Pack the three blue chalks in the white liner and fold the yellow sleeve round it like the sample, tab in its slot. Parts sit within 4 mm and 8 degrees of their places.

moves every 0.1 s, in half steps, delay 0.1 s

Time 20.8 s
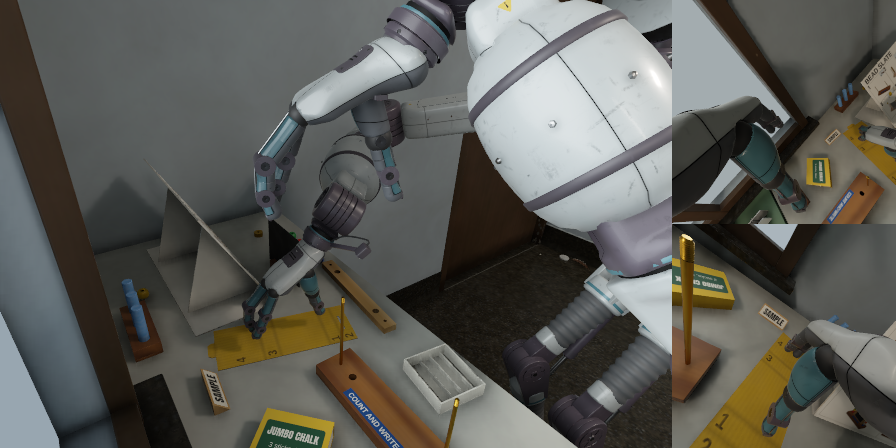C528 R477642417495600505414499450119t521486652i530630654m505630655e533572538 L500548361500600500597500523119t522514652i530370654m506370654e592567310

R487478492506482501500
R492488496503490500500
R499498498
hold
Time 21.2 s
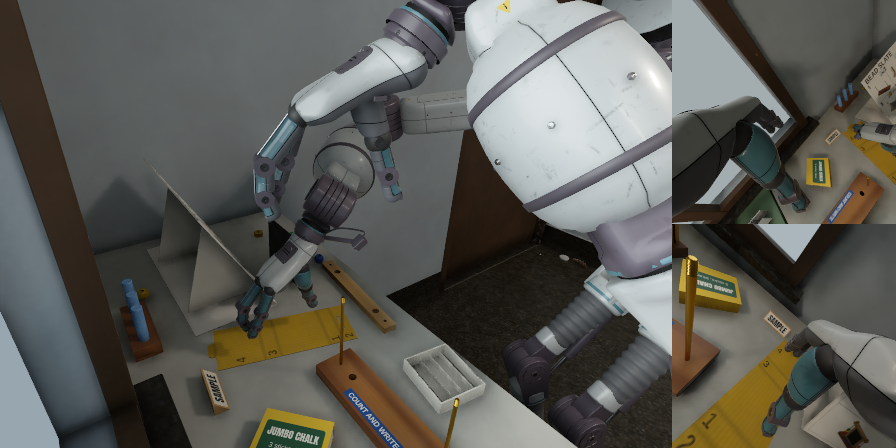C528 R475639415494599509420500440119t521486652i530630654m506631654e532568537 L500548361500600500597500523119t522514652i530370654m506370654e592567310

hold
Rm500499500
Ri498500500m500485501
Ri495500499m500448485
Ri493500499m502429456
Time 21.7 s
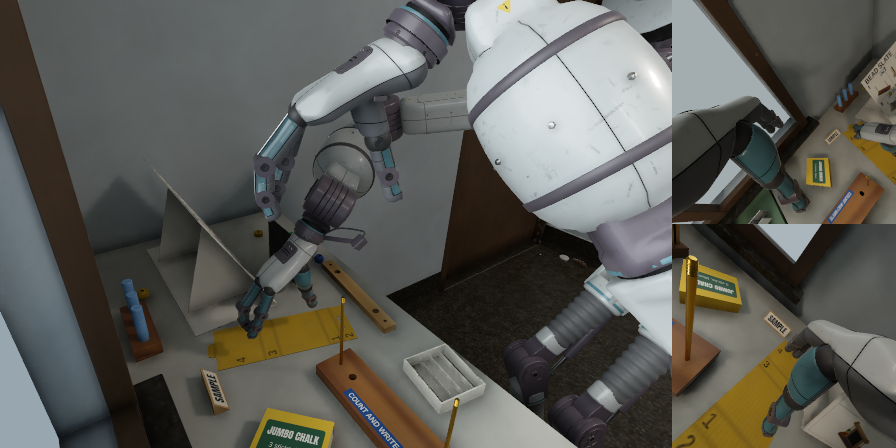C528 R475638415494599508420500440119t521486652i529630653m506622655e532568537 L500548361500600500597500523119t522514652i530370654m506370654e592567310

Ri494500499m502443446
Rm502474458
Rm501494481
Rm501498492
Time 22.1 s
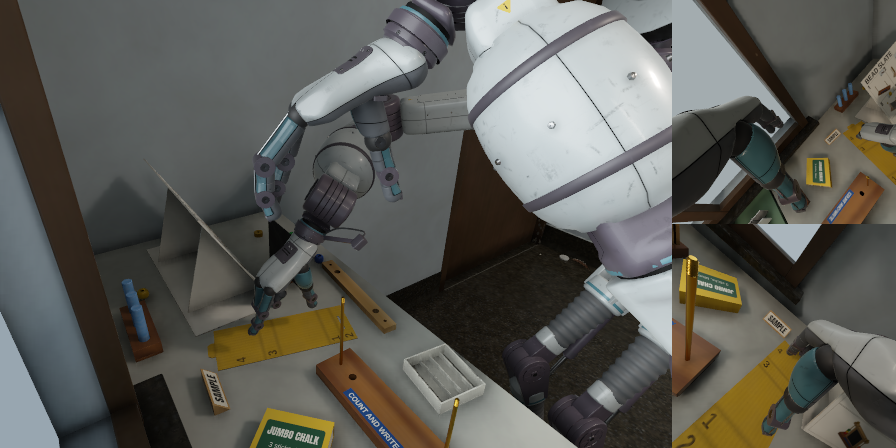C528 R475638415494599508420500440083t521487652i522625654m508555600e532568537 L500548361500600500597500523119t522514652i530370654m506370654e592567310

Rm501500494
Rm500500496
hold
hold
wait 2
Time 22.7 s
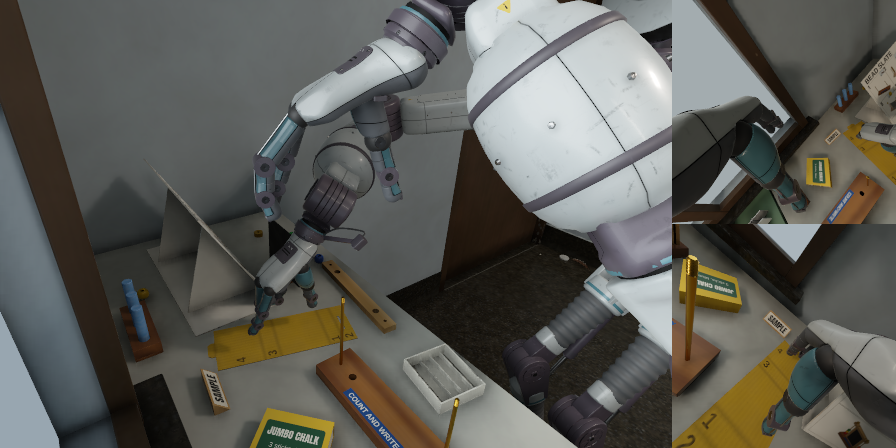C528 R475638415494599508420500440083t521487652i522624654m508554593e532568537 L500548361500600500597500523119t522514652i530370654m506370654e592567310

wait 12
R481494494505496504500t500506501i499498500
R458486486511492509500t500510501i499495500
R432476475519486516500t500512501i499493500e479468444
R419472470525484521500t500512501i500494499e478460432
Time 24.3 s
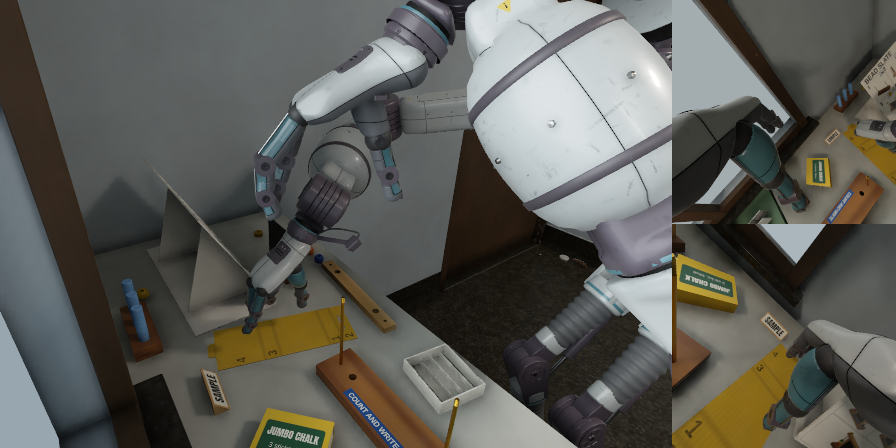C528 R469637414490599513422500437072t521494653i521617656m508554593e531566534 L500548361500600500597500523119t522514652i530370654m506370654e592567310

R415468468528484524500t500511500e479462424
R419470470526486526500t500511500i500495499e484470427
R437476479521490522500t500512500i500493500
R454484484516494518500t500512500i500490500
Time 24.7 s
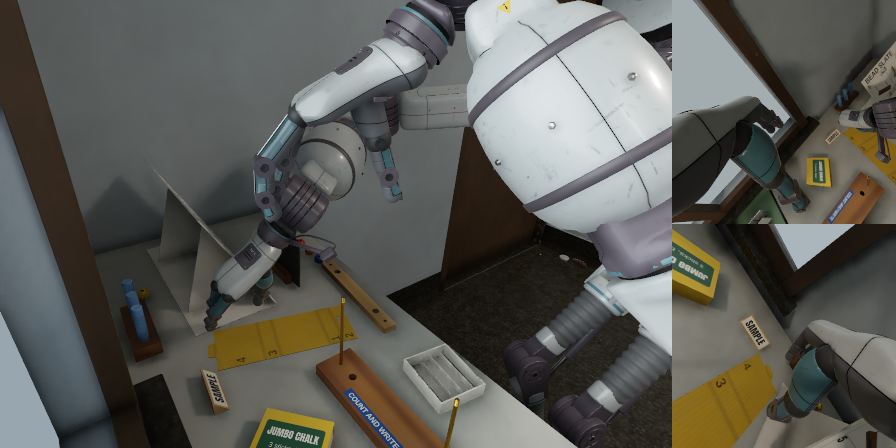C528 R452630408472592529429501429055t521507653i521611655m508554593e527559519 L500548360500600500597500523119t522514652i530370654m506370654e592567310

R452484485516494518500t500511500i500490500
R441480481519492523500t500510500i500490500
R426476477524490530500t500508500i500490500e494480435
R414476474529486533500t500499500i500498500e498480430
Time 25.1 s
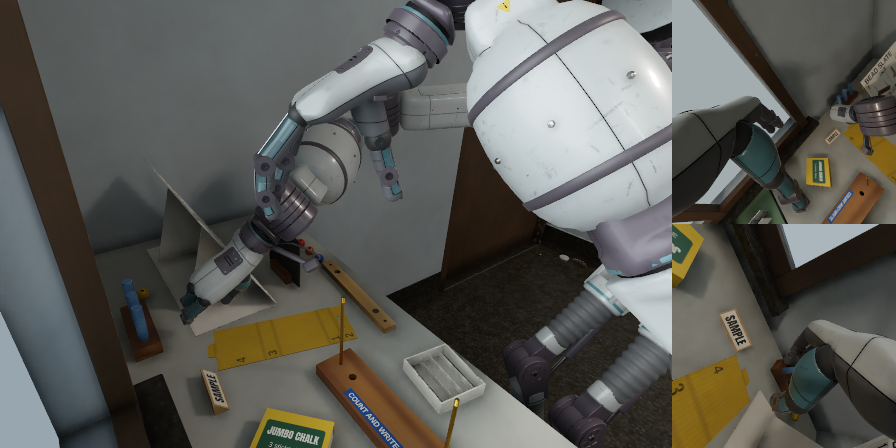C528 R440626405458583538433500426036t521520653i521599655m508554593e525557509 L500548361500600500597500523119t522514652i530370654m506370654e592567310

R407470474529482536500t501508499i501490499m500500497e501486433
R410476479525480534500t500499500i500497500m500500499e502496442
R424492494519482526500t500499500i500498500
R440514506512488516500t500507499i501491499m500500499
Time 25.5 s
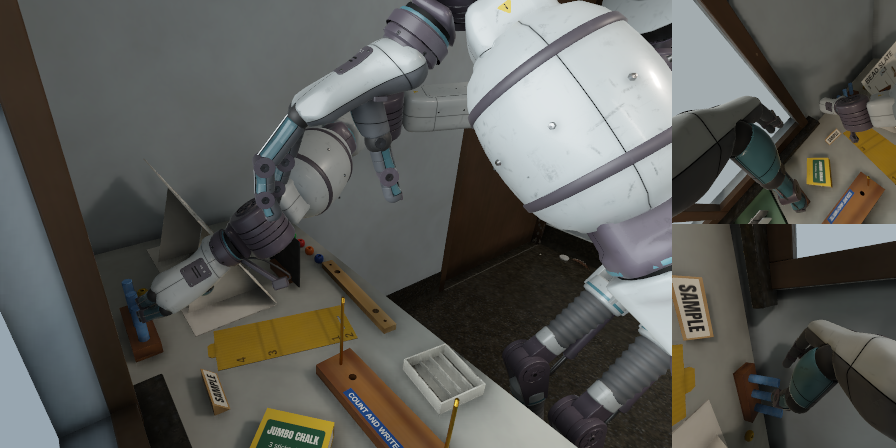C528 R421620400437563546442501419028t522524653i522591655m508554592e525554494 L500548360500600500597500523119t522514652i530370654m506370654e592567310

R457530516t500501500i500499500m500500501
R472534516t500503500i500496500
R485522511t500497500i499504500
R495508504t500498500
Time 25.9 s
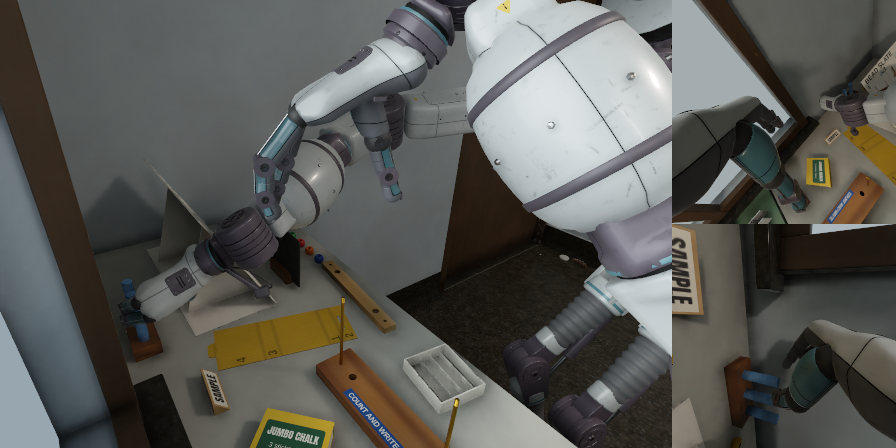C528 R412625403432558546445501417025t522526653i522589655m508554592e526558490 L500548361500600500597500523119t522514652i530370654m506370654e592567310

hold
hold
hold
hold
hold
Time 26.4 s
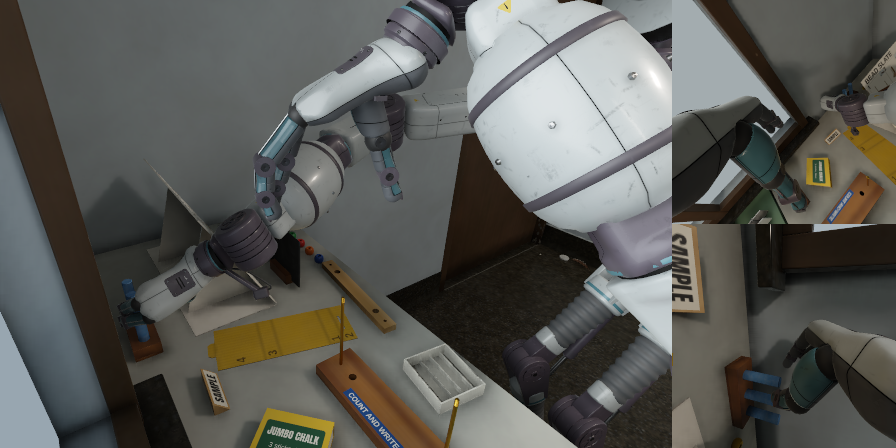C528 R412625403432558545445501417028t521525653i522591654m508554593e526559490 L500548361500600500597500523119t522514652i530370654m506370654e592567310

R493512508t500501500i500499500
R486524515t500505500i501496500
R483528517t500508500i501492500
R487520512t500511500i501490500
R492510506t500510500i501489500
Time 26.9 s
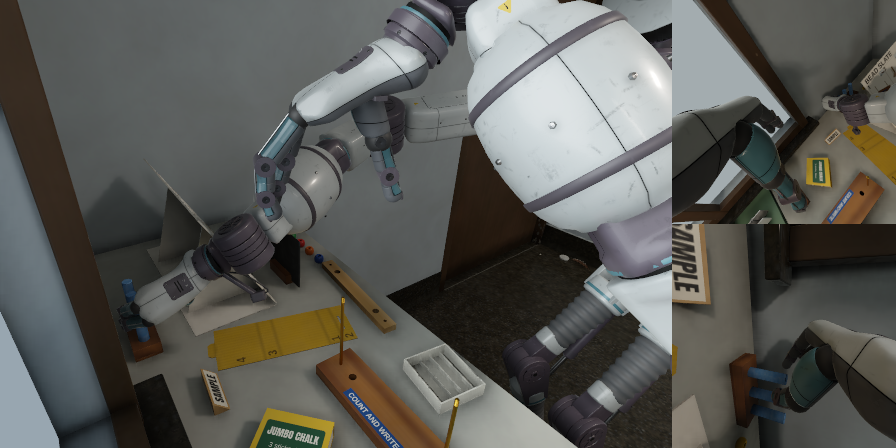C528 R410629405432558545445501417022t522529653i523587654m508554593e526561490 L500548361500600500597500523119t522514652i530370654m506370654e592567310

Rt500509500i501489500
Rt500508500i500496500
R500496500t500502500i501496500e500492500
R498478501t500500499e498480504
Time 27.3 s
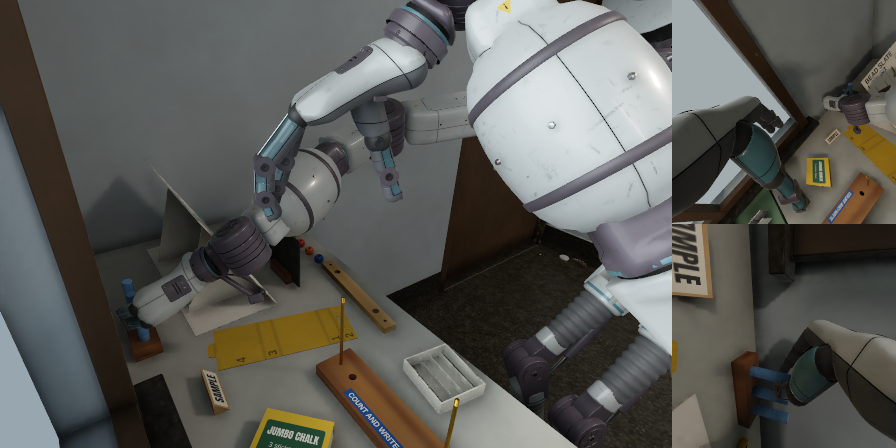C528 R409630406432558545445501417006t522539653i524576655m508554593e526562490 L500548360500600500597500523119t522514652i530370654m506370654e592567310

R503456500t500504498i501491497m500500497e495470511
R524446500495506496500t501510497i502487496m500499496e494466522
R550454501490514490500t501512497e494466529
R580474501487524482500t502513497m500500496e496476532
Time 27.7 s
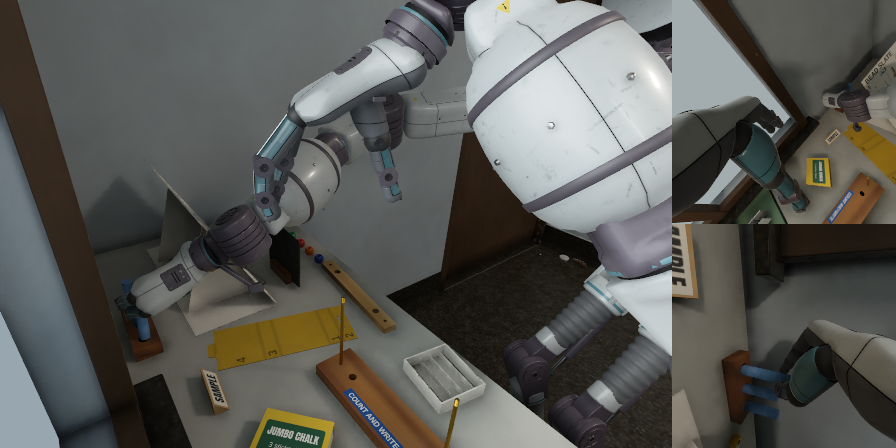C528 R411624406433559545444500417005t521539653i524573654m508554590e526557492 L500548360500600500597500523119t522514652i530370654m506370654e592567310

R598490505484528477500i501489497m500500496e497486537
R608502505480528475500t502513497m500500496e498494541
R609502510476526473500m500500496e499498550
R611502513472524471500e503504565
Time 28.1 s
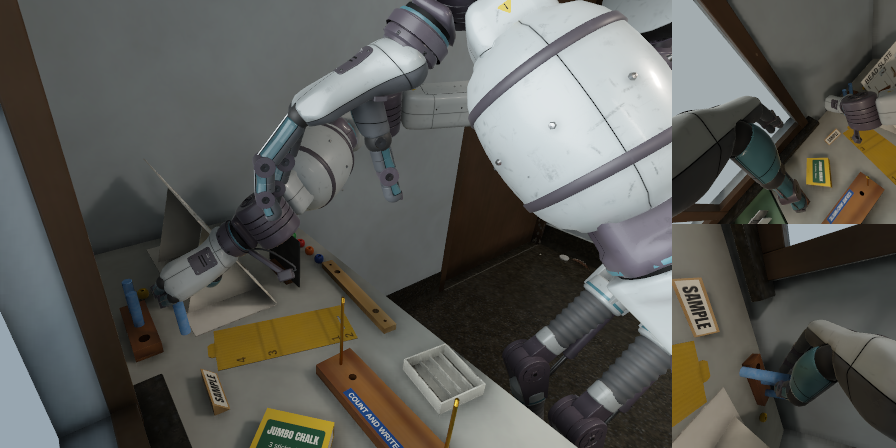C528 R430621407450572547431499428004t521540653i524574655m508554586e525553501 L500548360500600500597500523119t522514652i530370654m506370654e592567310

R611500516469520471500i502488496m500500496e503508569
R610502521469516471500e508512579
R609502524467512472500t503513496m500501497e513518589
R610502526467510472500e518522593
